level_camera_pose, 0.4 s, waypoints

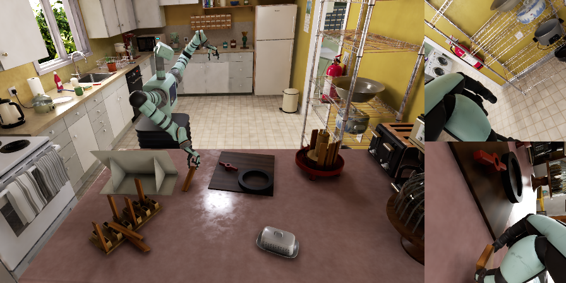R -150 814 1143, -15 89 -43, 95 0 -32, 17, tips 13 19 105, 13 59 106, 5 37 54. L -10 421 2071, 0 100 0, -98 0 -20, 39, tips 13 -4 105, 13 -75 105, 5 -36 62. Base. Camera 879, -3 50 87, 100 5 0
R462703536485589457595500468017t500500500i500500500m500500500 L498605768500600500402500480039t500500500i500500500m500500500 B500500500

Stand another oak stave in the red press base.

R463703536485589458595501468002t500506499i501495499m500500502 L498605768499600500402499480039
